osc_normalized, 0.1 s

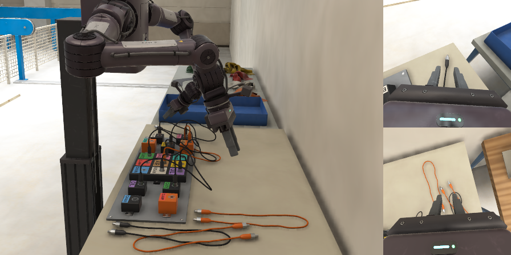R 444 -416 251, 37 -6 -93, -17 -99 0, 25. L 167 488 75, -59 40 -70, 55 83 1, 33. Base. Camera 385 -1541 670, -5 95 -31, 100 6 2

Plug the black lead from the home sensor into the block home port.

[-0.004, 0.001, 0.003, 0.000, 0.000, 0.000, 0.54, -0.002, 0.006, -0.038, 0.000, 0.000, 0.000, 0.41, 0.000, 0.000, 0.000]
